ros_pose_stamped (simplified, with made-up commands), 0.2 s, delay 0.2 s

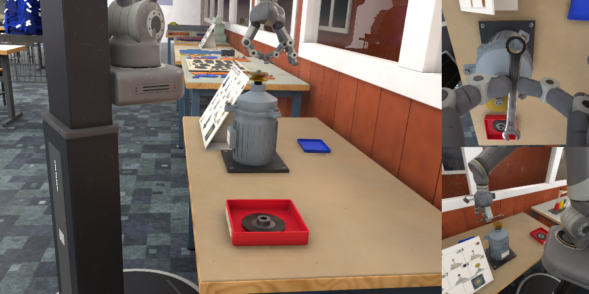R 534 45 345, 0 0 -100, 85 -53 0, 5, tips 0 -16 158, 30 95 176, 0 12 160, -30 95 176. Base. Camera -400 -1036 488, 55 78 -31, 82 -57 4
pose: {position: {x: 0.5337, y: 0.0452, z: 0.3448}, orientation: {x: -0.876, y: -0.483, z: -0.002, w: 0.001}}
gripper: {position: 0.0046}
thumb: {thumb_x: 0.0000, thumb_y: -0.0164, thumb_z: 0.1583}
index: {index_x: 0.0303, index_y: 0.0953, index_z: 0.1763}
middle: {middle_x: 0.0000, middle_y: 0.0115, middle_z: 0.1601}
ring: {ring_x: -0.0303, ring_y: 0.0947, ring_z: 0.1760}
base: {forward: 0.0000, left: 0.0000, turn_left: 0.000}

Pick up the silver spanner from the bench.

pose: {position: {x: 0.5193, y: 0.0248, z: 0.3214}, orientation: {x: -0.875, y: -0.484, z: 0.004, w: 0.002}}
gripper: {position: 0.0000}
thumb: {thumb_x: 0.0000, thumb_y: -0.0115, thumb_z: 0.1558}
index: {index_x: 0.0303, index_y: 0.0952, index_z: 0.1764}
middle: {middle_x: 0.0000, middle_y: 0.0037, middle_z: 0.1558}
ring: {ring_x: -0.0303, ring_y: 0.0948, ring_z: 0.1759}
base: {forward: 0.0001, left: 0.0000, turn_left: 0.000}
